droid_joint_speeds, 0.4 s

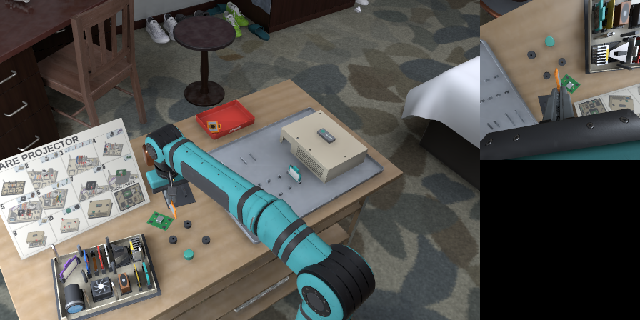R joints 13 -6 105 0 82 15, 577 -125 175, 0 -1 -100, 48 88 -1, 3. Camera -11 498 1216, 35 -60 -72, -83 -55 6

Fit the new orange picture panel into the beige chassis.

[-0.40, 0.13, -0.15, 0.00, 0.02, 0.51, 1.00]
